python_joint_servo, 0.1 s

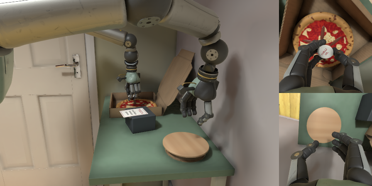R joints 103 24 -117 59 -69 32 37, 677 -202 148, 0 23 -97, -2 97 23, 36, tips 0 -28 145, 23 26 146, 0 26 146, -23 26 146. L joints 100 29 -123 65 -67 20 47, 653 294 72, 0 -1 -100, -17 99 -1, 30, tips 0 25 145, 23 -7 147, 0 -23 147, -23 -6 147. Torso joints 717. Base. Camera 223 -703 440, 41 86 -30, 90 -43 0
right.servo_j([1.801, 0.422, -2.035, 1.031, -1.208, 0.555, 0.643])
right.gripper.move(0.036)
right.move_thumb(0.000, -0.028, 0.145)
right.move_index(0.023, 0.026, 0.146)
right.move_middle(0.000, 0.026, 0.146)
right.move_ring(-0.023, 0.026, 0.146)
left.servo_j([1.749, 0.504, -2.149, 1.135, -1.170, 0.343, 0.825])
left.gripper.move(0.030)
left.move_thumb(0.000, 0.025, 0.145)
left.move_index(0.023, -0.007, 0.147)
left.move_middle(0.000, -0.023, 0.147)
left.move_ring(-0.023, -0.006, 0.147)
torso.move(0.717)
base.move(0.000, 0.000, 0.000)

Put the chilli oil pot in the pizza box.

left.servo_j([1.704, 0.497, -2.149, 1.115, -1.139, 0.323, 0.825])
left.gripper.move(0.015)
left.move_thumb(0.000, 0.019, 0.143)
left.move_index(0.023, -0.006, 0.146)
left.move_middle(0.000, -0.017, 0.146)
left.move_ring(-0.023, -0.005, 0.146)
